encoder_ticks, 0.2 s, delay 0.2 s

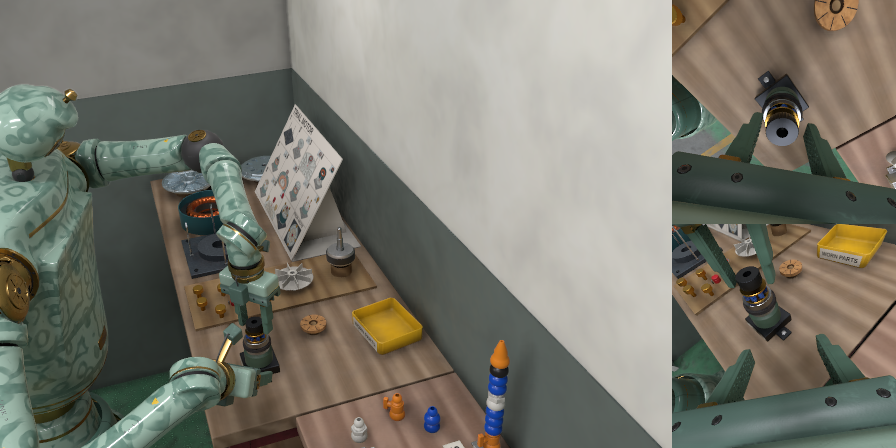R joints 22 47 -14 118 -118 78 -61, 470 -189 93, 30 74 -60, 93 -37 1, 74. L joints 108 -2 -104 78 -108 93 -74, 487 -66 115, 2 1 -100, 83 -56 1, 50. Torso joints 266. Camera 600 -1172 973, 5 86 -50, 100 -8 -4
2302,2587,1894,3391,706,2941,1356,74,3280,2025,865,2935,815,3111,1204,50,266

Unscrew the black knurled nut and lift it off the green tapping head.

2302,2586,1894,3391,706,2940,1355,74,3309,2017,827,2938,864,3069,648,50,266
